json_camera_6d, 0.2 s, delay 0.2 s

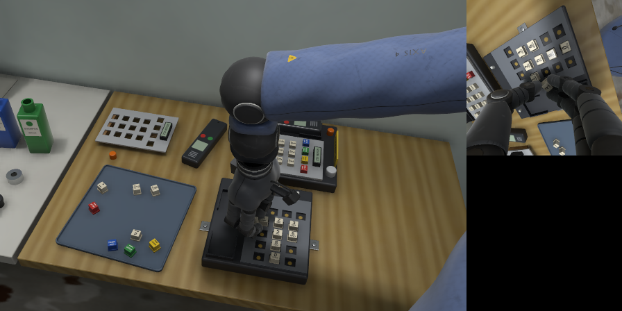R 44 121 904, 5 59 81, -62 65 -43, 8, tips 0 -15 177, 15 14 178, -15 15 178. Base. Camera 806, 6 -70 -71
{"arm": {"position": [0.044, 0.121, 0.904], "rotation": [0.782, 0.481, -0.396, -0.621, 0.652, -0.435], "gripper": 0.008, "thumb": [0.000, -0.015, 0.177], "index": [0.015, 0.014, 0.178], "middle": [-0.015, 0.015, 0.178]}, "base": [0.000, 0.000, 0.000]}

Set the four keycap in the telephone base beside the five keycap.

{"arm": {"position": [0.063, 0.131, 0.907], "rotation": [0.519, 0.635, -0.572, -0.847, 0.471, -0.246], "gripper": 0.000, "thumb": [0.000, -0.013, 0.176], "index": [0.015, 0.013, 0.178], "middle": [-0.015, 0.012, 0.177]}, "base": [0.000, 0.000, 0.000]}
